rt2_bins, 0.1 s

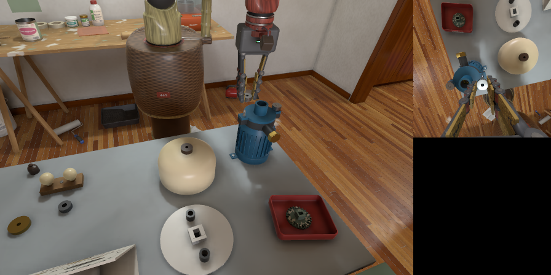R 557 292 252, -1 1 -100, 9 -100 -1, 25. Base. Camera 1147 142 583, -76 5 -64, 4 100 3

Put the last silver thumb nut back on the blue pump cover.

0 128 128 126 128 128 128 214 128 128 128
